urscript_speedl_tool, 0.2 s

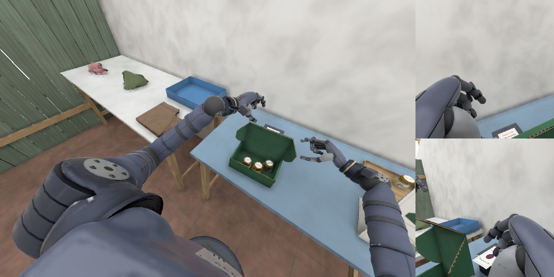R 417 477 368, -77 47 42, 18 -47 86, 38, tips 15 10 124, 15 83 126, 6 44 75, -10 41 66, -21 39 60. L 210 351 460, 66 74 11, -50 54 -68, 38, tips 15 -10 125, 15 -83 125, 6 -43 74, -10 -40 66, -21 -39 59. Base. Head 35 48. Camera 674, 0 74 67, 100 0 0

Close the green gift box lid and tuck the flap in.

speedl(in_tool([0.000, 0.000, 0.000, 0.00, 0.00, 0.00]), a=5) # right
rq_move(154) # right
set_thumb([0.000, 0.000, 0.000]) # right
set_index([0.000, 0.000, 0.000]) # right
set_middle([0.000, 0.000, 0.000]) # right
set_ring([0.000, 0.000, 0.000]) # right
set_little([0.000, 0.000, 0.000]) # right
speedl(in_tool([-0.132, -0.040, 0.026, -0.30, 0.59, 0.14]), a=5) # left
rq_move(153) # left
set_thumb([0.000, 0.000, 0.000]) # left
set_index([0.000, 0.000, 0.000]) # left
set_middle([0.000, 0.000, 0.000]) # left
set_ring([0.000, 0.000, 0.000]) # left
set_little([0.000, 0.000, 0.000]) # left
set_base([0.000, 0.000, 0.00])
set_head([0.00, 0.00])
